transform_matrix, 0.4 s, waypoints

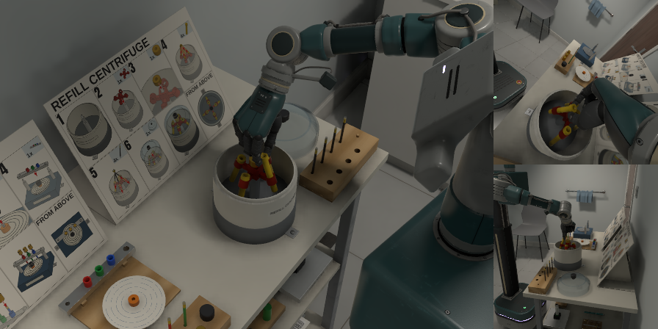R 534 -152 186, -7 3 -100, -17 98 4, 4, tips 15 33 124, 16 60 126, 6 44 68, -10 41 60, -22 41 55. Base. Camera -114 509 1169, 49 -47 -74, -68 -73 1
matrix: -0.982 -0.175 -0.071 0.534 -0.177 0.984 0.033 -0.152 0.064 0.044 -0.997 0.186; gripper: 0.004; thumb: 0.015 0.033 0.124; index: 0.016 0.060 0.126; middle: 0.006 0.044 0.068; ring: -0.010 0.041 0.060; little: -0.022 0.041 0.055
base: 0.000 0.000 0.000

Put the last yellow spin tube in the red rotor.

matrix: -0.982 -0.174 -0.069 0.521 -0.177 0.984 0.033 -0.154 0.062 0.045 -0.997 0.148; gripper: 0.005; thumb: 0.015 0.031 0.124; index: 0.016 0.061 0.126; ring: -0.011 0.041 0.061; little: -0.021 0.040 0.054
